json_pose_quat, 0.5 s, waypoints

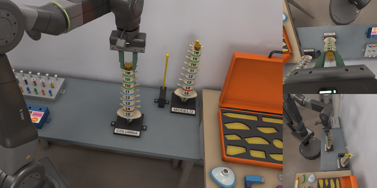R 518 67 361, 0 0 -100, -68 73 0, 31. Base. Camera 110 -445 903, 47 50 -72, 75 -66 3
{"arm": {"position": [0.518, 0.067, 0.361], "rotation": [0.002, 0.367, -0.930, 0.001], "gripper": 0.031}, "base": [0.000, 0.000, 0.000]}

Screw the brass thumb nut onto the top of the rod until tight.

{"arm": {"rotation": [0.002, 0.799, -0.602, 0.002]}}
